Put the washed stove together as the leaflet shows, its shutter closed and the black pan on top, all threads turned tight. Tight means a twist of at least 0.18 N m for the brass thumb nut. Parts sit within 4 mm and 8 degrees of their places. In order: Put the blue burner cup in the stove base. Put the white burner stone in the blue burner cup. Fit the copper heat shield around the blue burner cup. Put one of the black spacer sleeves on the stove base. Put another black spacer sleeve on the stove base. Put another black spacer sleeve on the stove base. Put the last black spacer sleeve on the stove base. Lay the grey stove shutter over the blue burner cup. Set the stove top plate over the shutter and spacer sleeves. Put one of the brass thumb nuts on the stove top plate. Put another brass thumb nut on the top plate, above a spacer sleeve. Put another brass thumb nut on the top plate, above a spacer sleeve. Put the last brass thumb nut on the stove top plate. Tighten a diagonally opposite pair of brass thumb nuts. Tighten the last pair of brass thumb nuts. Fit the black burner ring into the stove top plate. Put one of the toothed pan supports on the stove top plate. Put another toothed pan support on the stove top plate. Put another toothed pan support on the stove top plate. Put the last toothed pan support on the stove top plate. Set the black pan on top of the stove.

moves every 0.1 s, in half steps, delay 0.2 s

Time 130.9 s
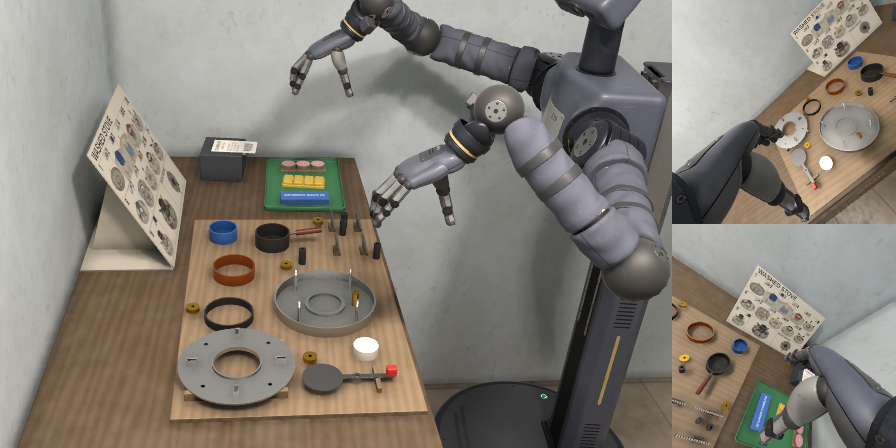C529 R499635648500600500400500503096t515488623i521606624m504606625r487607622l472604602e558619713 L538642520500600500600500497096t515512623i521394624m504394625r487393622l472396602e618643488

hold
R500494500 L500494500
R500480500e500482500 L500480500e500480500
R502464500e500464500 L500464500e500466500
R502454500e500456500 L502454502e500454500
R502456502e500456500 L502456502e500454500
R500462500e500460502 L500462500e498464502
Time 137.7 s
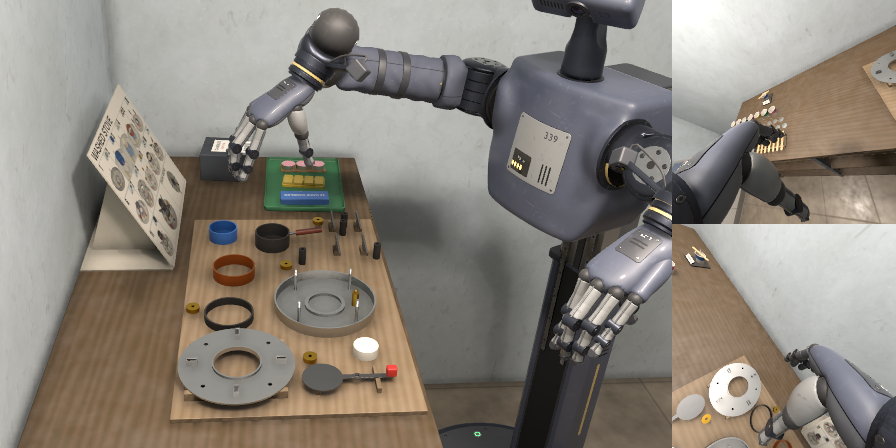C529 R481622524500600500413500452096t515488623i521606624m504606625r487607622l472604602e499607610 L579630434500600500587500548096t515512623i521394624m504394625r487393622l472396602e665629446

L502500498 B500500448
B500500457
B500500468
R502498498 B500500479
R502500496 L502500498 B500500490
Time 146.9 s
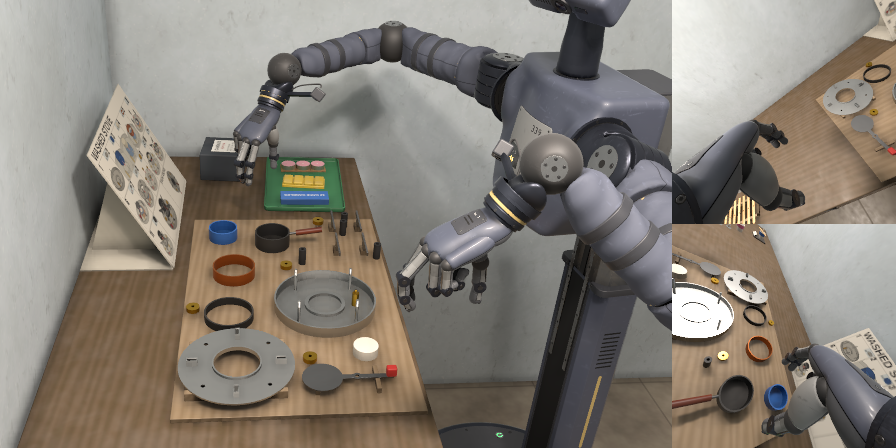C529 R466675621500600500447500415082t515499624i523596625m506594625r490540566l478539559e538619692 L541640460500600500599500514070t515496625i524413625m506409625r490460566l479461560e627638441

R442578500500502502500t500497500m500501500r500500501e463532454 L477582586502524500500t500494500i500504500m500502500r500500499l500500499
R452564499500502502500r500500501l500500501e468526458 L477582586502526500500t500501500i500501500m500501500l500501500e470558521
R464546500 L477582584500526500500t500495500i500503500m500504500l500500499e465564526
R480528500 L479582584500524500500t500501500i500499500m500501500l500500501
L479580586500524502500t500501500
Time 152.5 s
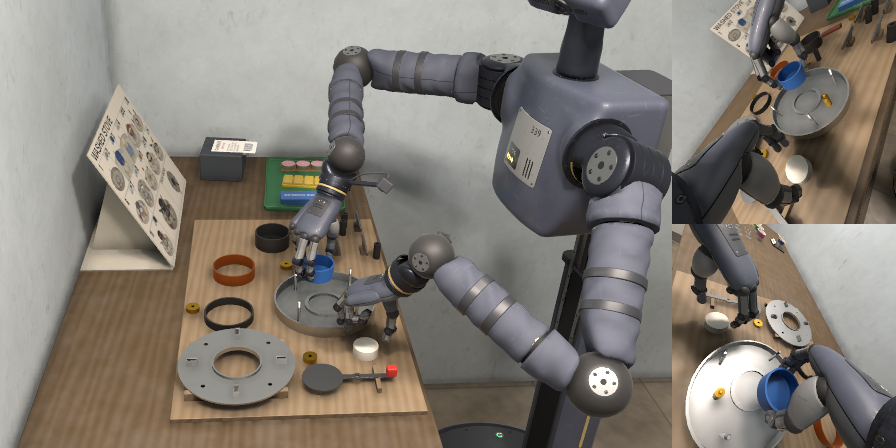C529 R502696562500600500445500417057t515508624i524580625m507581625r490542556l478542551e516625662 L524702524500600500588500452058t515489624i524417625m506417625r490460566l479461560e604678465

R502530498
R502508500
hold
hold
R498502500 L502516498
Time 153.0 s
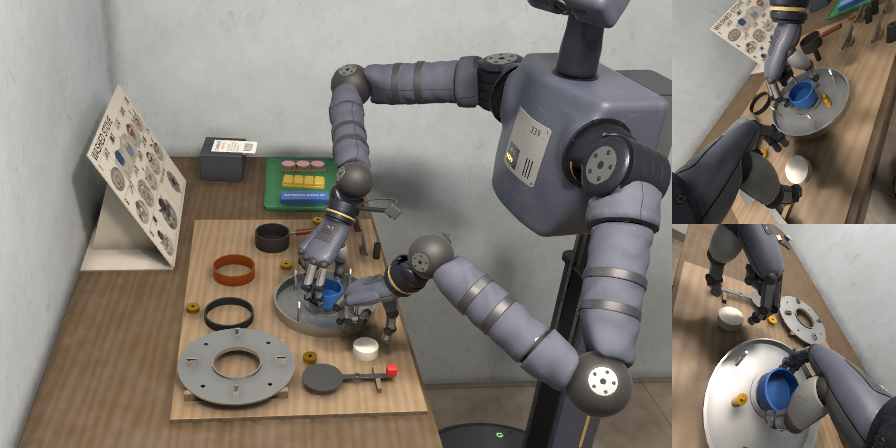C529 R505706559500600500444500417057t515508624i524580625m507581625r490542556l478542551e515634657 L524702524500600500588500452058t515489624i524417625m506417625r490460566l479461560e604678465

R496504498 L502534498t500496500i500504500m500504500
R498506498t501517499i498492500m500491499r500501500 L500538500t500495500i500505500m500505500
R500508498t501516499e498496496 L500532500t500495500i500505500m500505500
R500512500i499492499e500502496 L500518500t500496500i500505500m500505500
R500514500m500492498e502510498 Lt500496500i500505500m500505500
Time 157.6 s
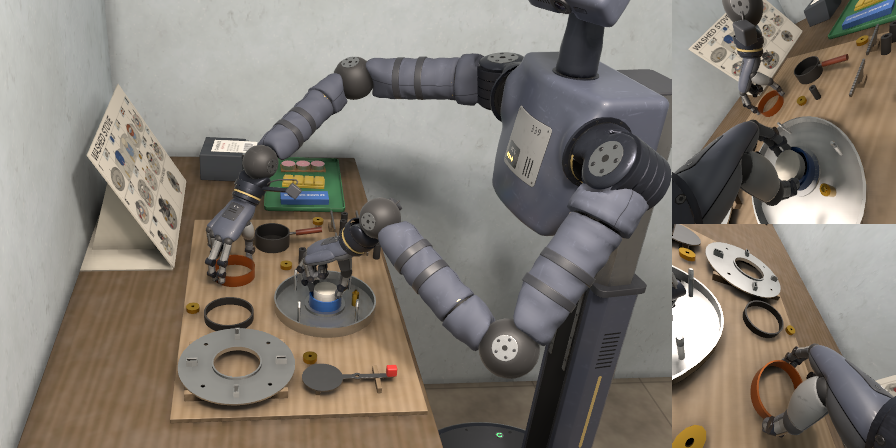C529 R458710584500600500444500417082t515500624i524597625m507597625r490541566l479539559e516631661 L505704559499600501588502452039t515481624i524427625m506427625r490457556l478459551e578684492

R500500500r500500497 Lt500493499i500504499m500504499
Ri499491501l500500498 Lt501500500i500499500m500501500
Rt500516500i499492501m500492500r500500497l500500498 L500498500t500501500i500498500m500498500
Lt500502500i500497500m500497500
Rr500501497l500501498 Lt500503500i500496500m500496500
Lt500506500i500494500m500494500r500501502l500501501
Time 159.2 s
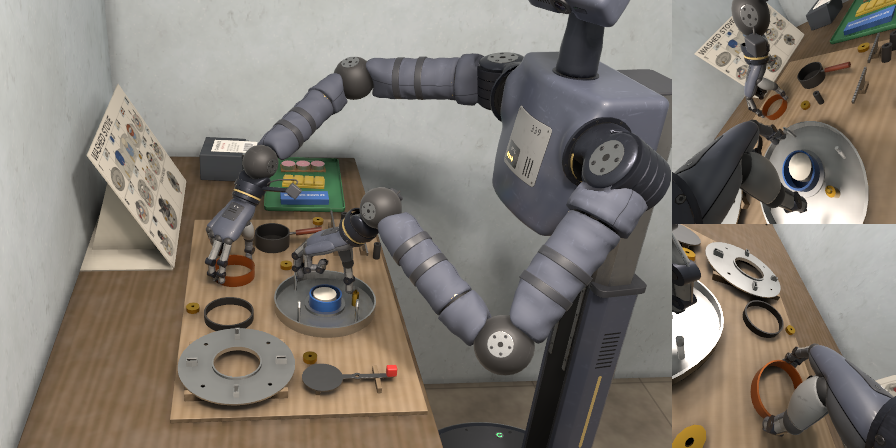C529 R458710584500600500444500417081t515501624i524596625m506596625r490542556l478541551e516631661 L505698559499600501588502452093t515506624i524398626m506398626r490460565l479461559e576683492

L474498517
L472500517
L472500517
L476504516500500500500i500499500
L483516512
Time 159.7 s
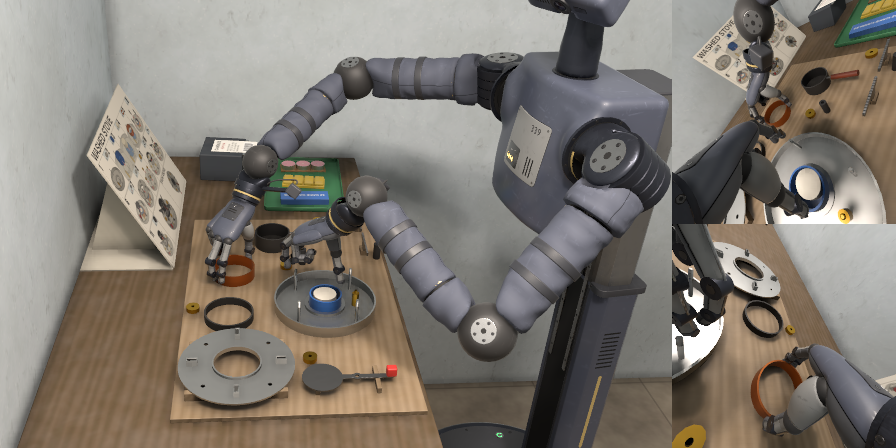C529 R457710584500600500444500417081t515501624i524596625m506596625r490542556l478541551e516631661 L498696563500600500588500452096t515510624i524397625m506397625r490460566l479461559e569680497

L489524509
L496528504
L498530500
L500530498
L500524498
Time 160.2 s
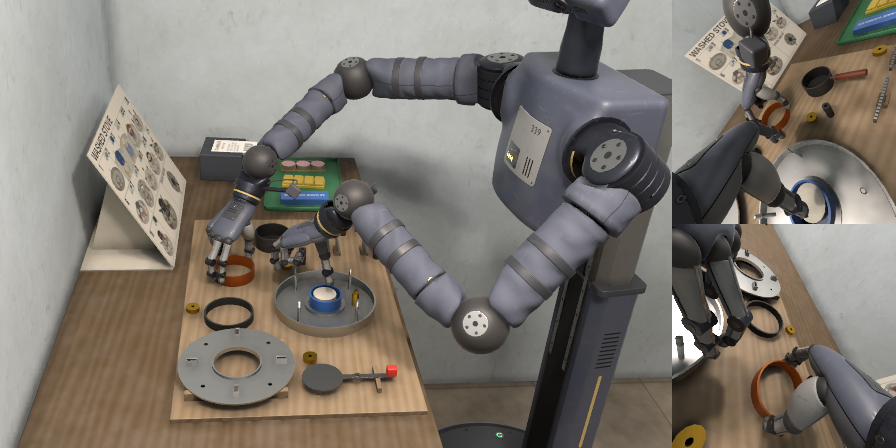C529 R457710584500600500444500417081t515501624i524596625m506596625r490542556l478541551e516631661 L494701566500600500588500452096t515510624i524398626m506397625r490460566l479461559e568680501

L502514500
hold
hold
L500500498
Lt501500500
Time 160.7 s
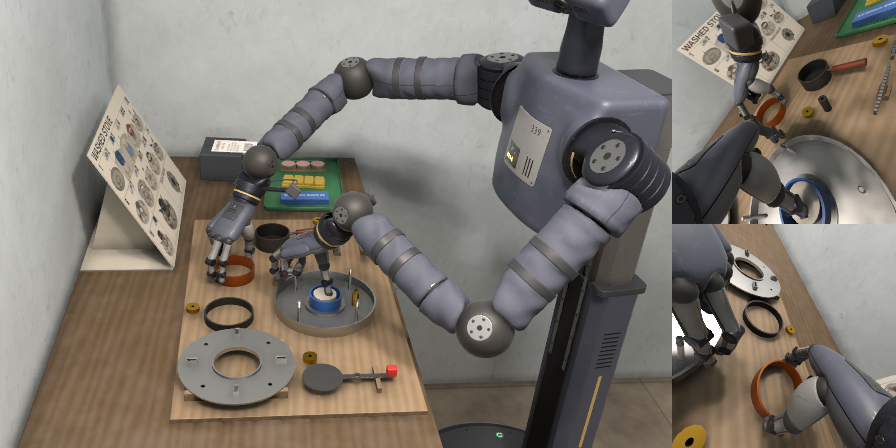C529 R458710584500600500444500417081t515501624i524596625m506596625r490542556l478541551e516631661 L494706566500600500588500452096t514510624i524398626m506397625r490460566l479461559e570682501

L500502496
L502502496
L502500496
hold
hold
hold
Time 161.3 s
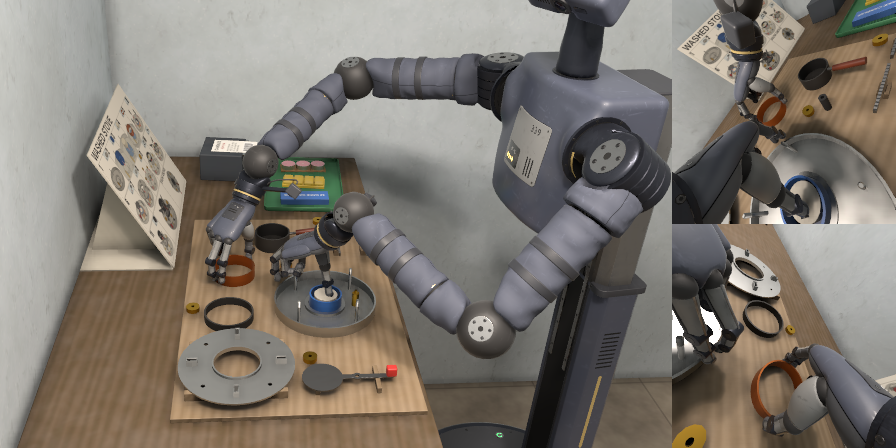C529 R458710584500600500444500417081t515501624i524596625m506596625r490542556l478541551e516631661 L494706565500600500588500452096t515510624i524398626m506397625r490460566l479461559e570682500

hold
Lt500499500
L500502498
L500502496
L499500494
Lt499498500
Lt499496500
L500500498
hold
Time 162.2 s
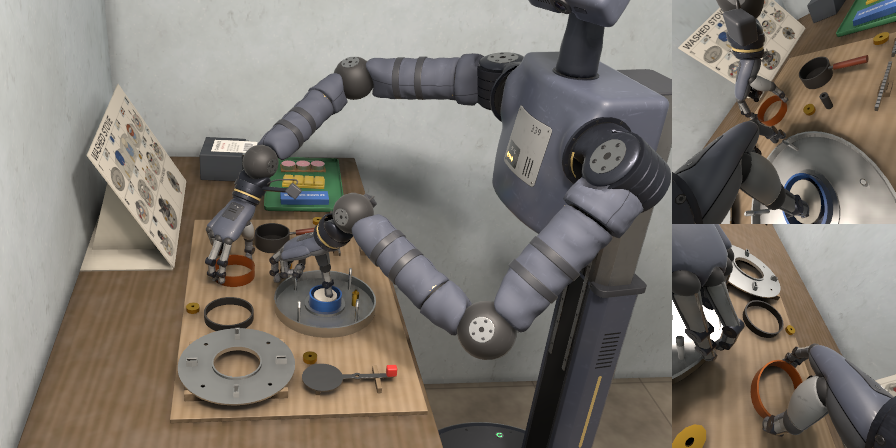C529 R458710584500600500444500417081t515501624i524596625m506596625r490542556l478541551e516631661 L494706564500600500588500452096t516509624i524398626m506397625r490460566l479461559e570682499

Lt500498501
hold
hold
L500502500
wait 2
L502502498
L504502498
L504502496
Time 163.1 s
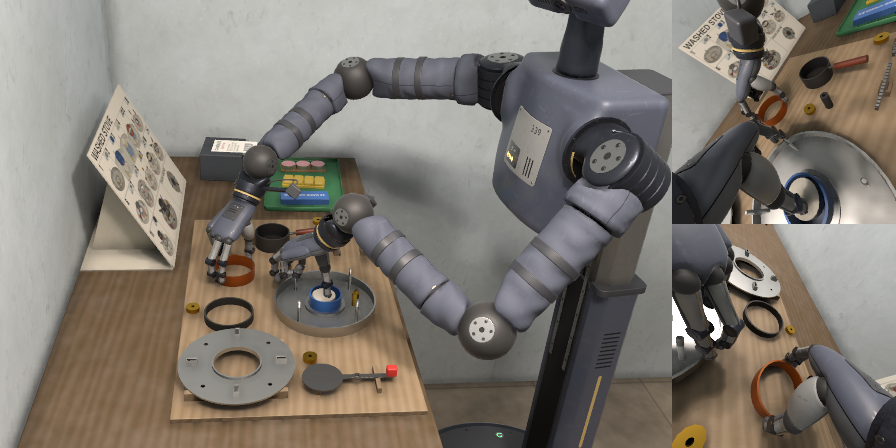C529 R458710584500600500444500417081t515501624i524596625m506596625r490542556l478541551e516631661 L494706564500600500588500452094t515506624i524398626m506397625r490460566l479461559e570682499

hold
hold
hold
R504480498e500480504 L500482500
R511458495 L505464494500502500500t500494502i500502500m500504500
R534442483 L523460468500516504500t500487501i500510500m500512500
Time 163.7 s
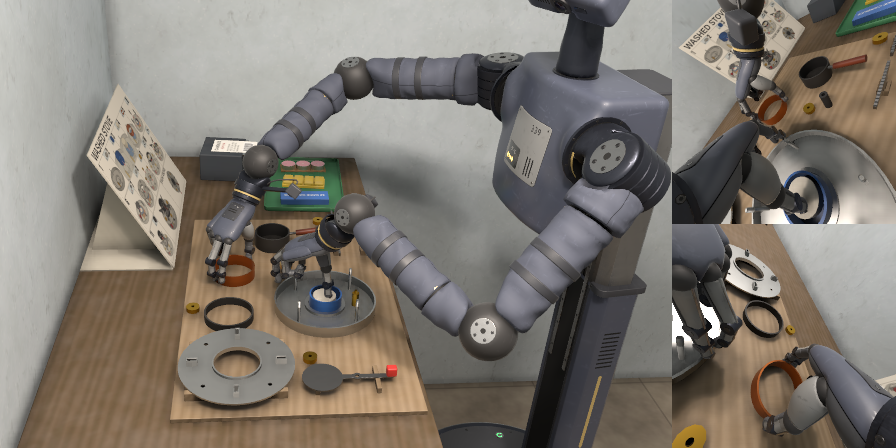C529 R458710584500600500444500417081t515501624i524596625m506596625r490542556l478541551e516631661 L495705563500600500588500452093t515505624i524398626m506397625r490460566l479461559e571682499

R562436468 L545468438499530506500t500490500m500512500
R579438456 L561480414499540506500i500506499m500512500
R592448451 L571492399497546508500t499495499i500507499m500512500
R596462450e498476498 L574498395497550508500t499492500i500510500m500512500
R598474450e495484489 L573500399497550508500t500491500i500510500m500512500
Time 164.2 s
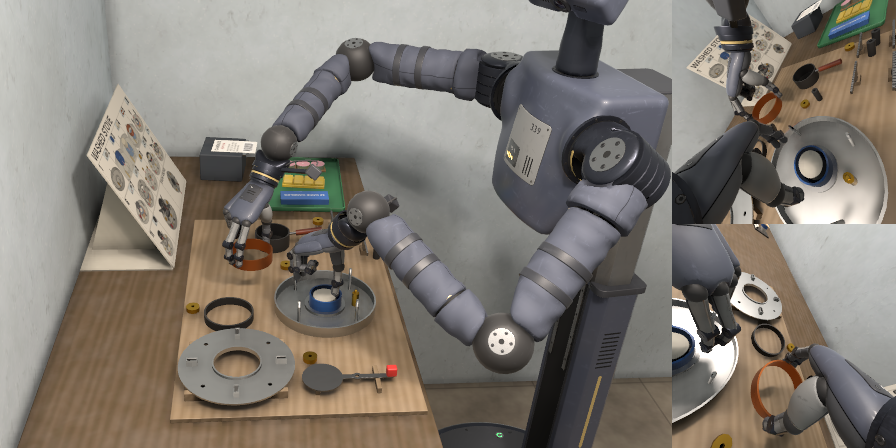C529 R470695577500600500445500417081t515501624i524596625m506596625r490542556l478541551e517621665 L503697552496600499577502436069t516494625i524408626m506410625r490460566l479461559e576679485

R600494448 L573504399495550508500t500491500i500511500m500512500
R598516450 L573506397493550507500t500492500i500511500m500507500
R581542456 L571504399493548507500t500490500i500511500m500506500
R560566468 L566504406493544505500t500496500i500506500
R534566483 L552504427494536503500t500498499m500501499
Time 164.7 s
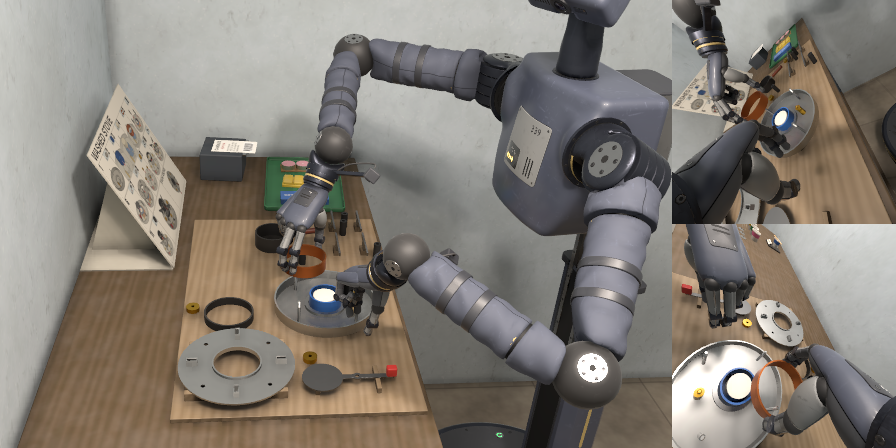C529 R497691563500600500444500417081t515501624i524596625m506596625r490542556l478541551e515620661 L523698523487599498538503408040t515481625i524425626m506429626r490460566l479461559e599669458

R512552497e499530486 L536504449496526502500t500495498i500504499m500503499
R502530502e501514494 L519504474t500498500i500501500m500501500
L507502491500504500500
Li500499500
R500498500
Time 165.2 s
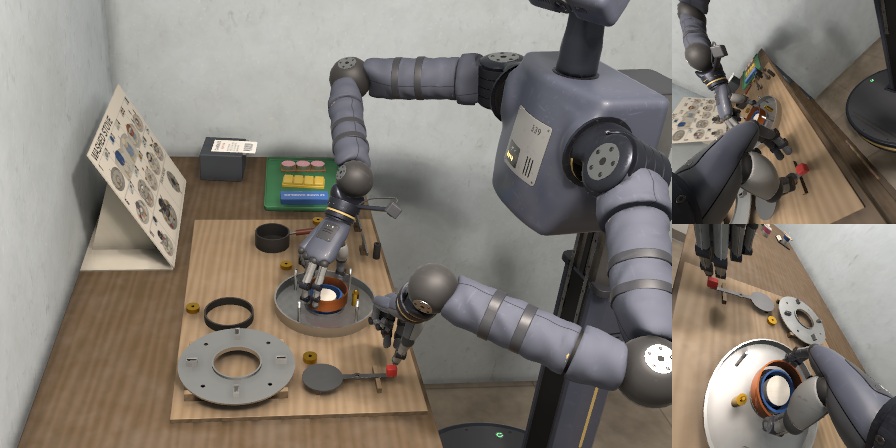C529 R505705559500600500445500417081t515501624i524596625m506596625r490542556l478541551e514630656 L535698506483598499511500401026t515474624i524433625m506433625r490460566l479461559e613658449

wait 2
R500502502
R500504502
R500508502
R500510500
R500512500
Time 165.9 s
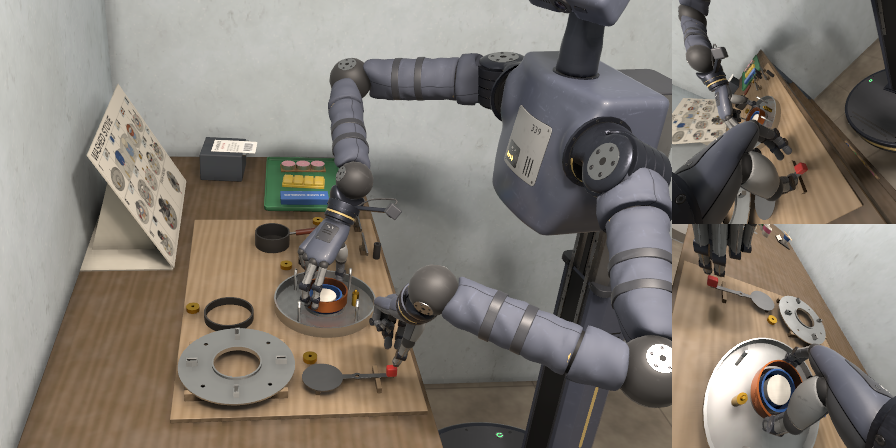C529 R505706559500600500444500417081t515501624i524596625m506596625r490542556l478541551e514631656 L535699505483598499510500401028t515475625i524432625m506433625r490460566l479461559e613658449

R500510500
R502508500
R502506500
R500502500
hold
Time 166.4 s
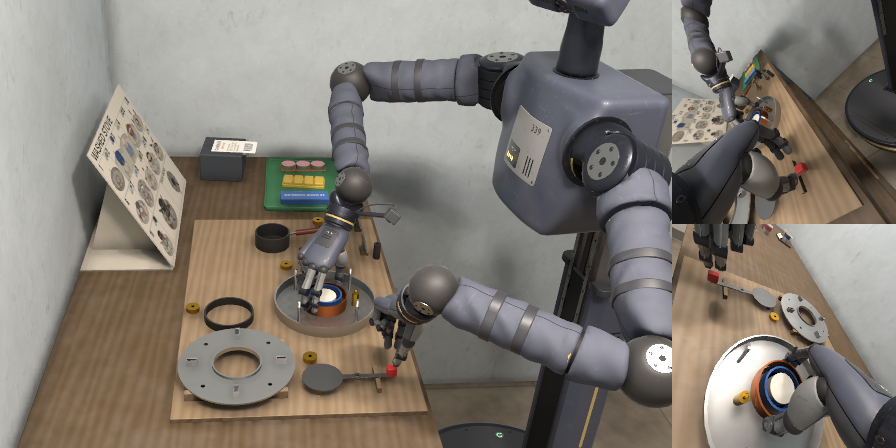C529 R505709559500600500445500417081t515501624i524596625m506596625r490542556l478541551e515633656 L535699506483598499510500401028t515475625i524432625m506433625r490460566l479461559e613658449

hold
Rt500508501i500496501m500496500
R500498500t501500500i500499500m500499500
Rt500499500i500501500m500501500
R500494500t500498500i500503500m500503500
R500476502t500497500i500504500m500504500
R499456508t500502500i500494500m500495500r500498510l501498509
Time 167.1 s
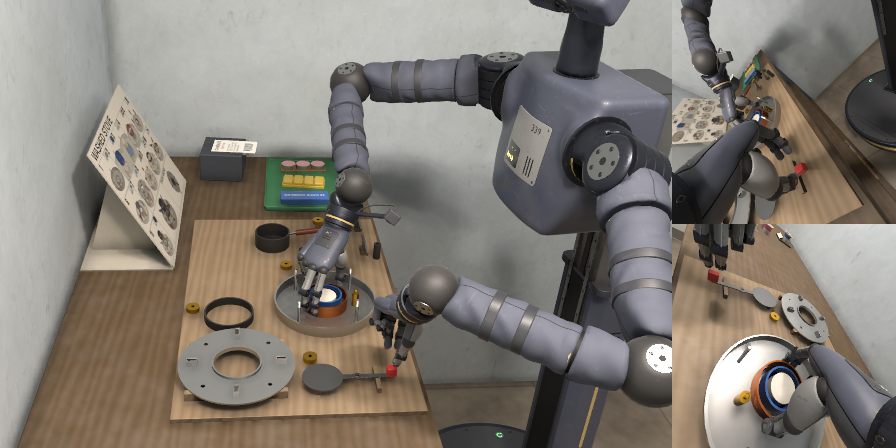C529 R505709559500600500444500417084t515498624i524598625m506598625r490542556l478541551e515633655 L535699506483598499510500401028t515475625i524432625m506433625r490460566l479461559e613658449

R488444539t500502500i500487500m500488500
R476444574t500501500i500488500m500488500e524444575
R467458601i500488500m500488500e539446589
R464474615i500488500m500488500
R464492615i500488500m500488500
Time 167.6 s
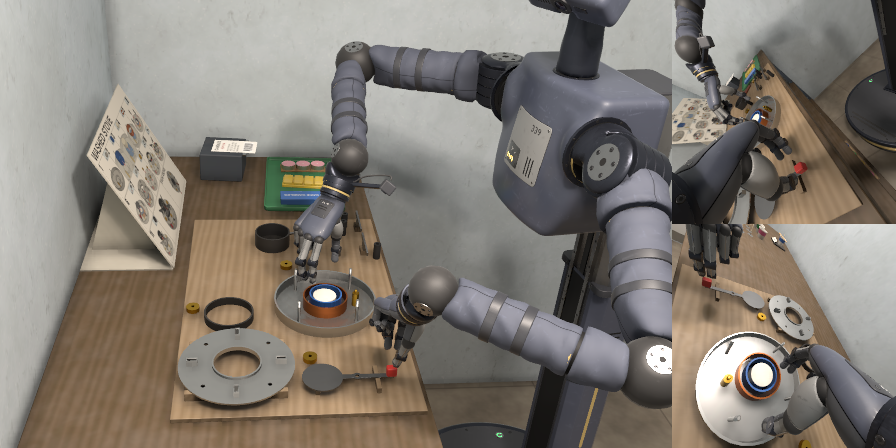C529 R501696570500600500444500417074t516499624i524587625m506588625r490540566l479539559e517624665 L535699505483598499510501401028t515475625i524432625m506433625r490460566l479461559e613658449

R467506603i500488500m500488500
R474516576t500504501i500499500m500499500
R483520546t500512500i499499499m500499499r500500499l500500499
R492514521t500508500i500496500m500495500r499500500l500499500
R497506506t500510499i500496500m500495500
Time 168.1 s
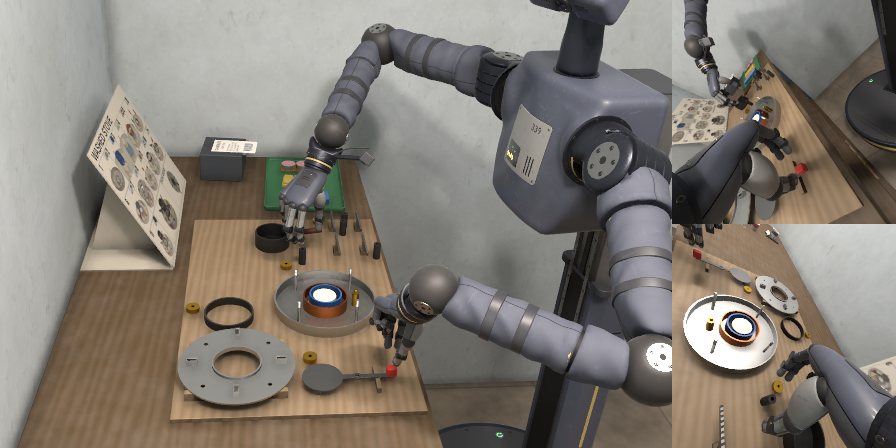C529 R493696597500600499444500417058t515500625i524573625m506574625r490540566l479539560e532618687 L535698506483598499510500401028t515475625i524432625m506433625r490460566l479461559e613658449

Rt500512500i500496501m500496501
Rt500513500i500498500m500498500
Rt500513500
Rt500503499i500498499m500497499r501500500l500501500
Rt500506499i500496499m500495499r501501498l500501498
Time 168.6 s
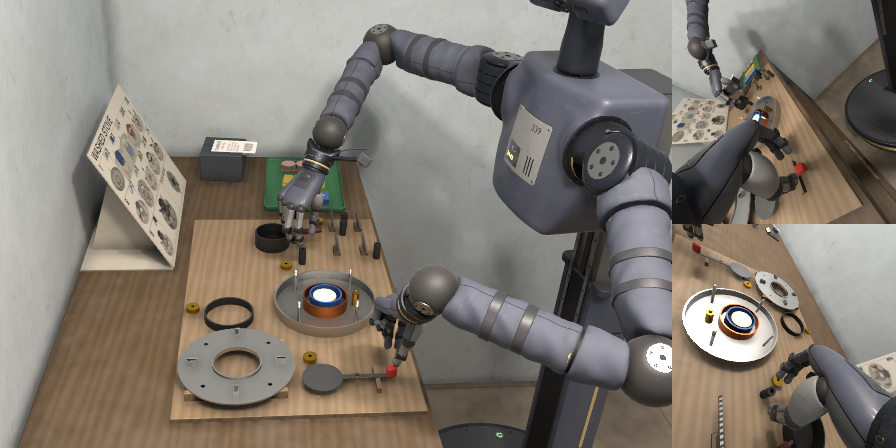C529 R493698599500600500444500417033t516519624i524567625m506568625r490540566l479539560e533619688 L535699506483598499510500401028t515475625i524432625m506433625r490460566l479461559e613658449

R500504500t499501500i500501500m500501500r500501500l500501500
R500520500t500505500i500499500m500499500r499500500l501500500
R500532498t500502501i500502501m500503501r500500501l500499501
R500520500t500503500i500499500m500499500
R500510500t499500500i500500501
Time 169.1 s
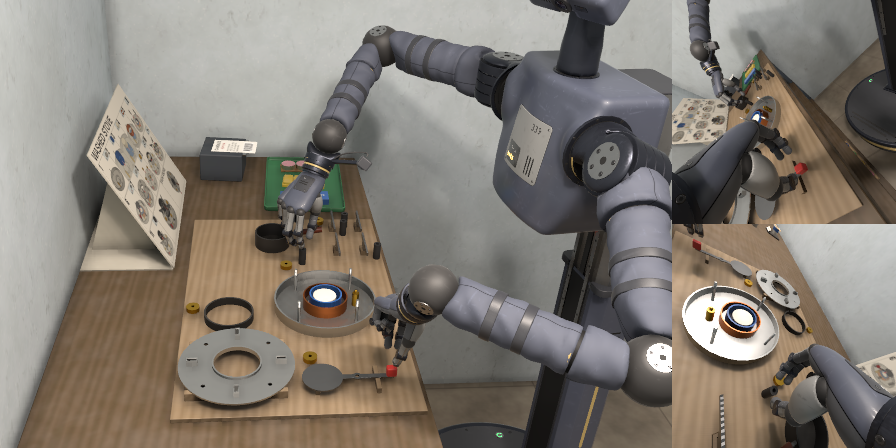C529 R493701598500600500445500417025t515526624i524566625m506566625r490540566l479539559e532620687 L535698506483598499510500401028t515475625i524432625m506433625r490460566l479461559e613658449

R500518500t500505500i500495500m500495500e494500495
R502526500t500504500i500495500
R500516500t500504500i500494499m500495500
Rt500504500i500495500m500495500
Rt500504500i500495500m500495500
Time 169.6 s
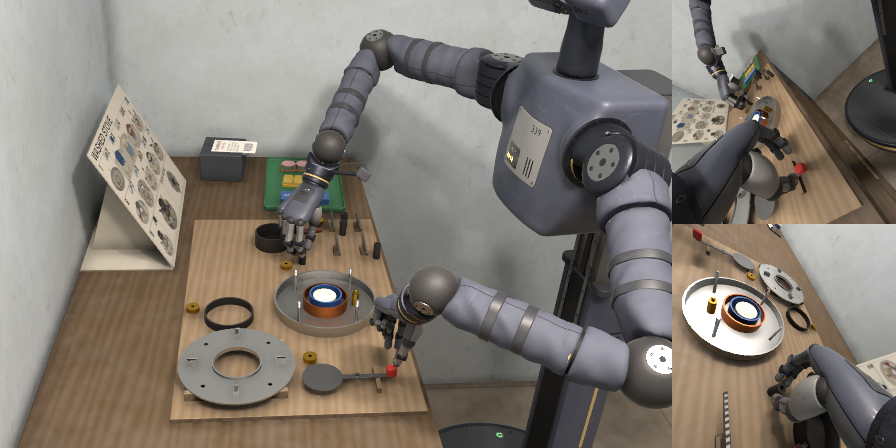C529 R493706598500600500444500417016t515531624i524561625m506562625r490540566l478539560e531622686 L535699505483598499510500401028t515475625i524432625m506433625r490460566l479461559e613658449

Rt500504500i500496500m500495500
Rt500499500i500495500m500500499
Rt500505498i499498499m500498498
Rt501511497i499497498m500496498r500500498l501501498
Rt501513496i499497498m500495498r500500497
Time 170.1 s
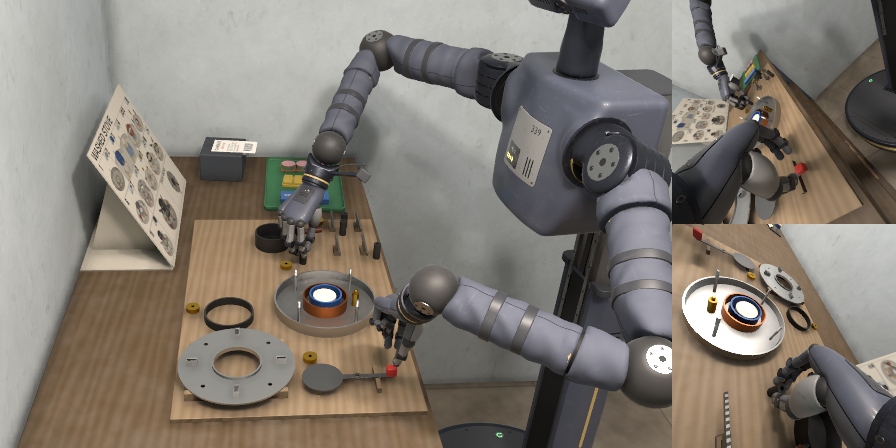C529 R493706598500600500444500417010t515532625i524556626m506558625r490540566l478539560e531622686 L535699505483598499510500401028t515475625i524432625m506433625r490460566l479461559e613658448

R500494498t501510497l501501497
R499474492500498500500i499495498r500500497 L500500500
R499454476500496500500r500500497l500500498
R496442445500492500500r500500497l500500498
R493438417500488500500t501510497r500500497l500500498
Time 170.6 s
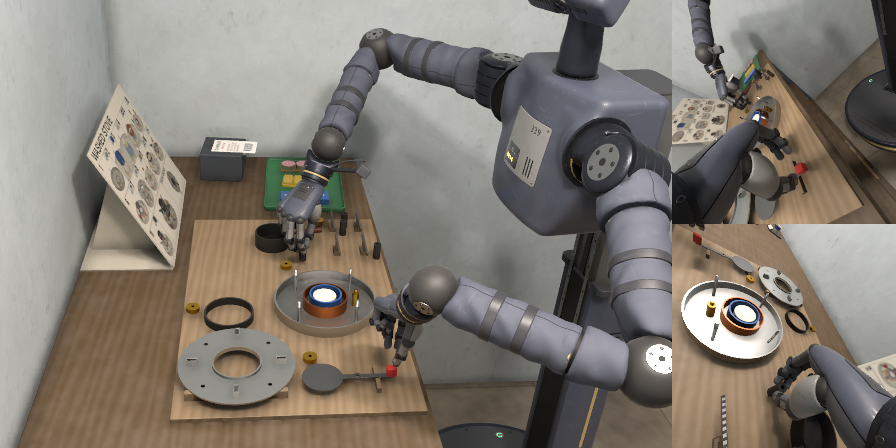C529 R492703597500600500445500416007t515535624i524556625m507557625r490541562l479540556e531621686 L535699506483598499510500401028t515475625i524432625m506433625r490460566l479461559e613658449

R492446403500486500500i499495498m499494498l500501498
R492462407500488500500r500501497l500501498e454478425
R495490433500492500500t502511497l500501498
R498510464500494500500l500501498
R499510486t502512496i498494498r499501499
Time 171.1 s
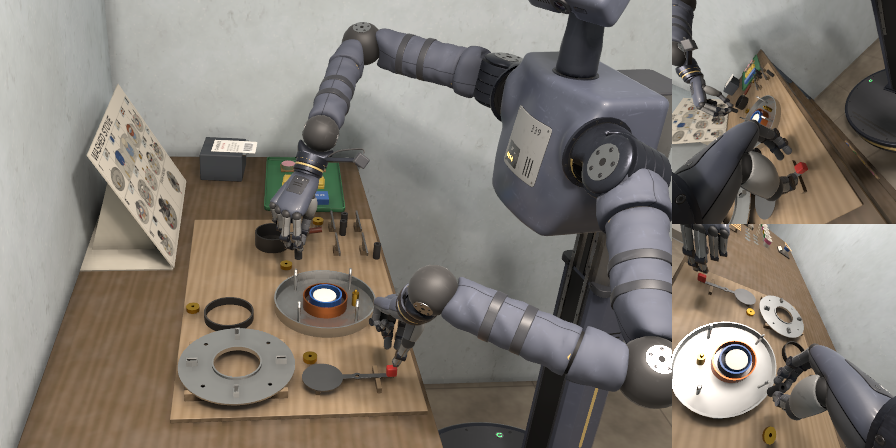C529 R490689574500600500455500411007t515535624i524556625m506557625r490541558l479541553e520614671 L535699505483598499510501401028t515475625i524432625m506433625r490460566l479461559e613658449

Rt501512496
Ri498493498r499501499
Rt501512496m500494497r500501499
R500502500498500502500
R500504502497500506500
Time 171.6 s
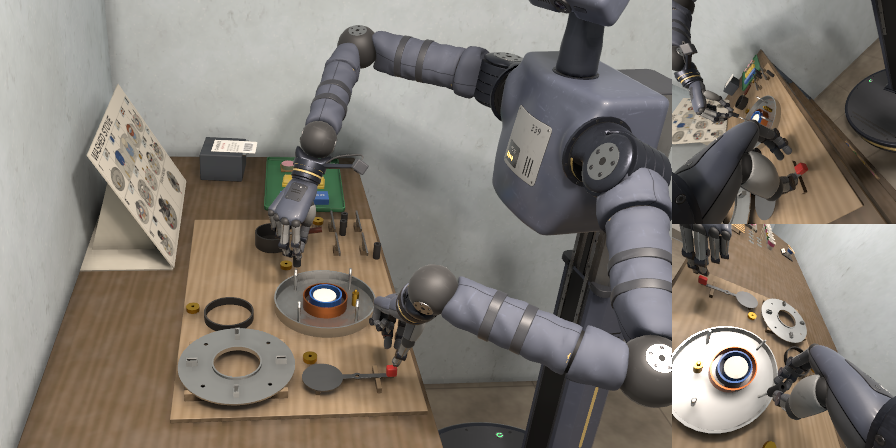C529 R490691571500600500456500410006t515535624i523557625m506557625r490542556l478542551e518615666 L535699506483598499510500401028t515475625i524432625m506433625r490460566l479461559e613658449

R500506502497500508500
R500506502497500506500
R500510500
R500514500
R500520500
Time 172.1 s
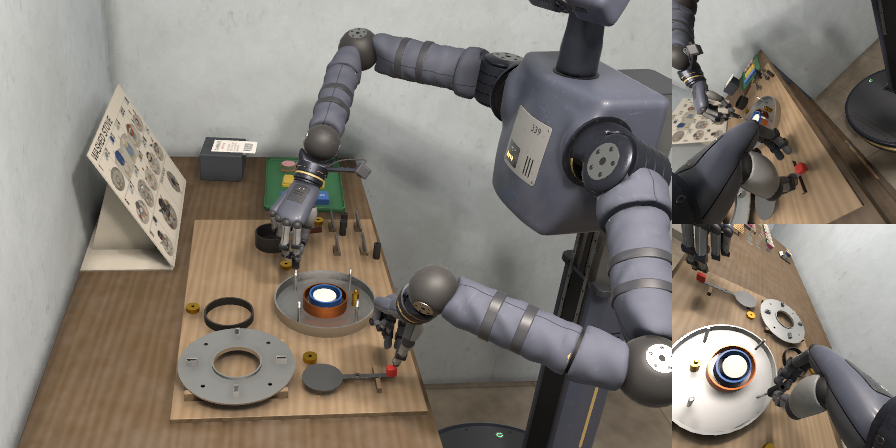C529 R490693571496600498456496410006t515535624i523557625m506557625r490543556l478542551e518617668 L535699506483598499510500401028t515475625i524432625m506433625r490460566l479461559e613658449

R500536500
R500548500
R500550502e495524487
R500540500
R500522500
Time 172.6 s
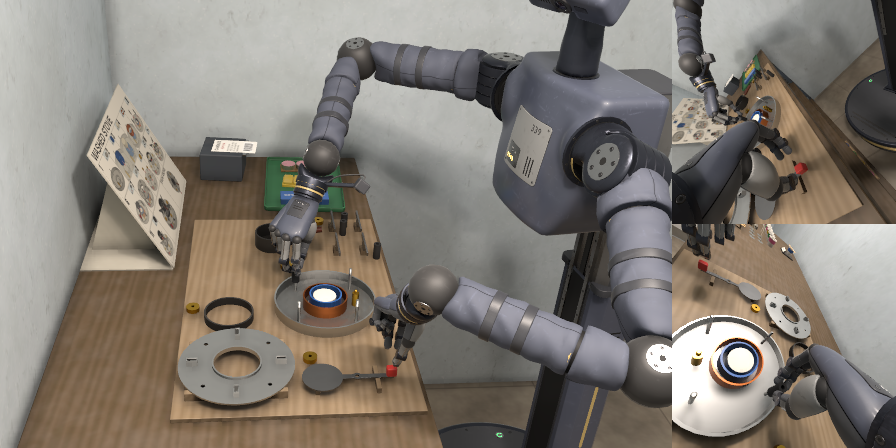C529 R490702571496600498456497410006t516535624i523557625m506556625r490543556l478542551e518622666 L535699506483598499510500401028t515475625i524432625m506433625r490460566l479461559e613658449

R500506500
hold
hold
R500500500t500508498i499495498m500497499
R500498500t500502500i500499500m500499500
Rt500499500i500501500m500501500
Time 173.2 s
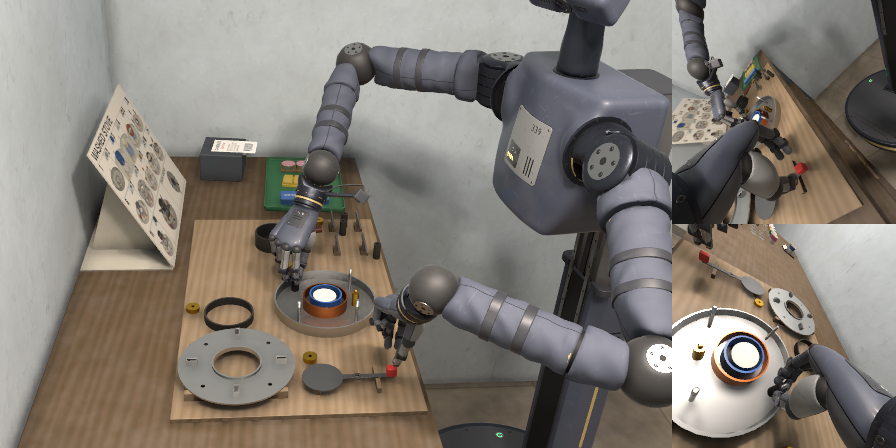C529 R490706571496600498456496410006t516535624i523557625m506556625r490543556l478542551e517624665 L535699506483598499510500401028t515475625i524432625m506433625r490460566l479461559e613658449

R500496500t500498500i500503500m500502500
R500478502t500497500i500504500m500503500
R501454506500498500500t500501500i500499500m500499500
R510430523502490500500t500495500i500506500m500506500r500500501l500500501
R521422548502480500500i500507500m500508500r500500503
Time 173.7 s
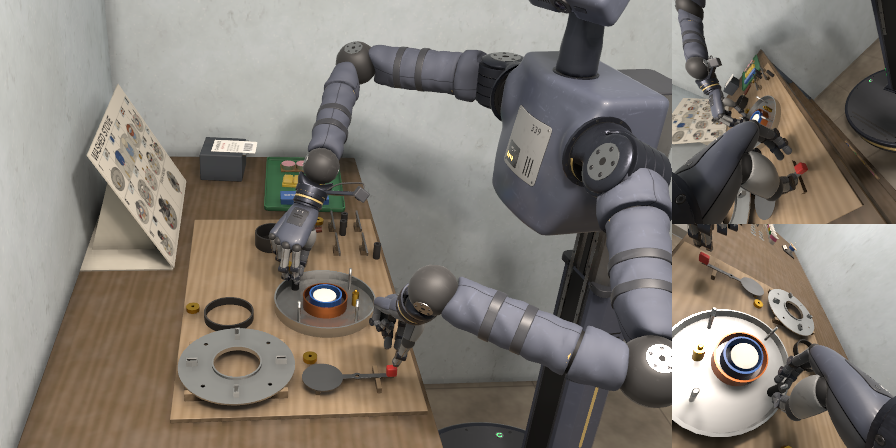C529 R490704571496600498456496410012t515532624i524560625m506559625r490543556l478542551e518623666 L535699505483598499510500401028t515475625i524432625m506433625r490460566l479461559e613658449

R530442576502468498500t500495500r500499503l501498505
R538468597502458496500r500498507l500499503
R541490607502454498500i500501500l501497504e571524590
R544504611502450498500t500499500r500500503l501498503
R546518616502450496500r500500502l501499504
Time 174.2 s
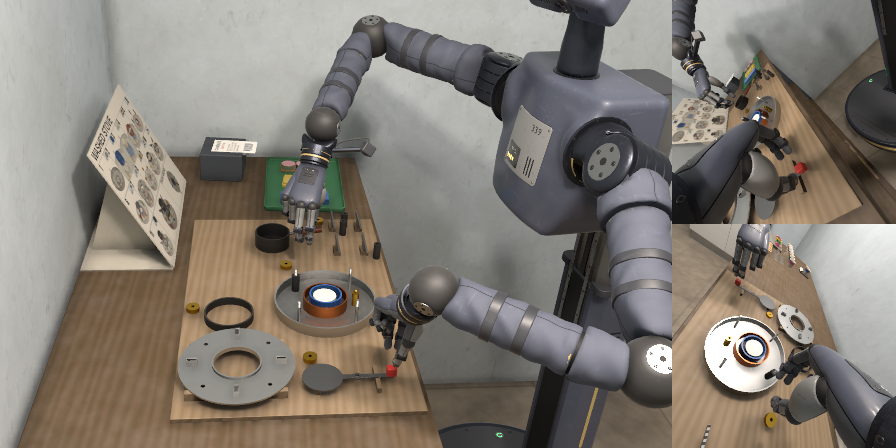C529 R496688587497600499478498402025t515527624i524567626m506567625r490541560l478540555e527612681 L535699505483598499510501401028t515475625i524432625m506433625r490460566l479461559e613658449

R544526613502450496500r500500502
R542532611502452496500
R541534605502454496500
R535532586502462496500
R523524563502472498500
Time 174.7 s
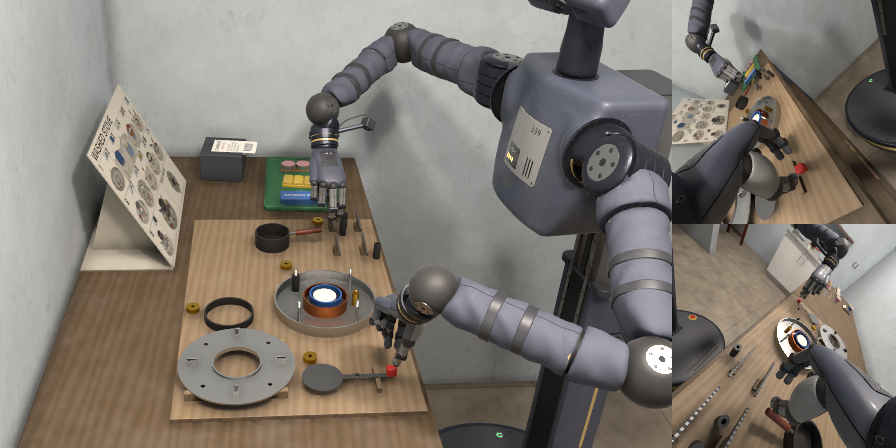C529 R508692618498600499524500403026t515526624i524567626m506567625r490541566l479539559e547620699 L535699506483598499510501401028t515475625i524432625m506433625r490460566l479461559e613658448

R512514536502484498500
hold
hold
R500520500500498500500e492496497
R502538500500496500500t500504500i500495500m500496500
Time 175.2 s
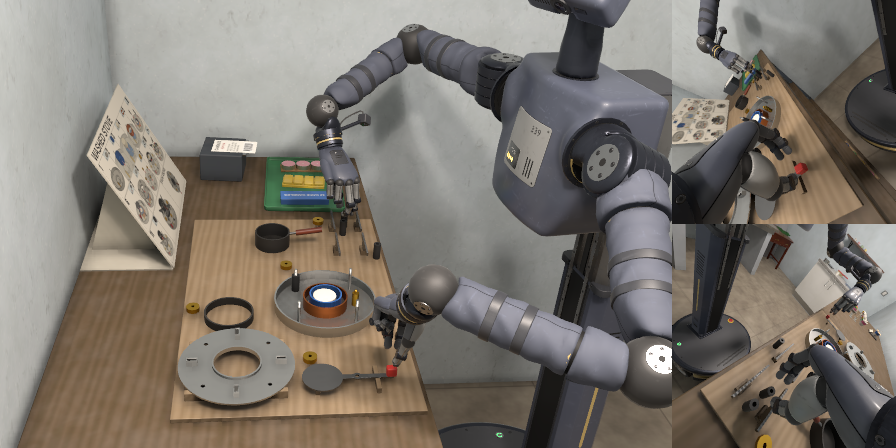C529 R514698632500600500544500410026t515526624i524567626m506567625r490541566l479539560e553622703 L535699506483598499510500401028t515475625i524432625m506433625r490460566l479461559e613658448

R500540500t500505500i500494500m500495500
R500536500t500505500i500494500m500495500
R500520500t500504500i500494500m500495500
R502506500t500504500i500494500m500495500
R502500500t500504500i500494500m500495500
